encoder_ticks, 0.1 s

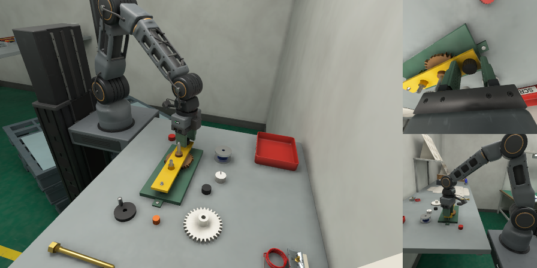R joints 21 15 115 0 51 -3, 431 -142 62, -1 0 -100, 30 95 -1, 42. Torso joints 479. Base. Camera 621 -750 482, -19 83 -53, 97 25 5
2285,2217,3353,2043,2626,2013,42,479,0,0,2048

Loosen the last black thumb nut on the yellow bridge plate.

2286,2219,3359,2043,2617,2012,2,479,0,0,2048
